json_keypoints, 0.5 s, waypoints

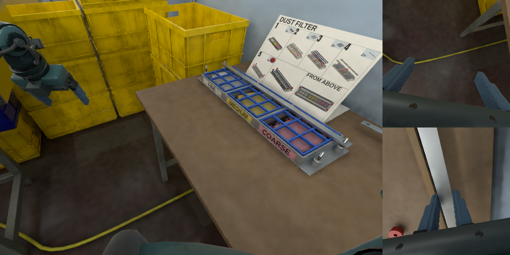R 82 -810 51, -1 0 -100, 27 -96 0, 22. L 654 194 144, 32 -10 -94, -27 -96 1, 100. Base. Head -17 43. Camera 109 -25 462, 70 -22 -68, -29 -96 0
{"right": {"points": [83.0, -809.8, 171.0, 76.6, -790.3, 51.0, 87.6, -830.4, 51.1]}, "left": {"points": [615.5, 205.4, 257.3, 638.5, 135.5, 145.0, 670.5, 251.6, 143.8]}, "base": [0.0, 0.0, 0.000], "head": [-0.299, 0.749]}

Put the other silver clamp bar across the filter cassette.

{"right": {"points": [75.5, -767.2, 210.3, 71.2, -754.0, 90.3, 78.8, -781.7, 90.4]}, "left": {"points": [615.5, 205.7, 257.2, 638.4, 135.7, 145.0, 670.4, 251.8, 143.7]}}
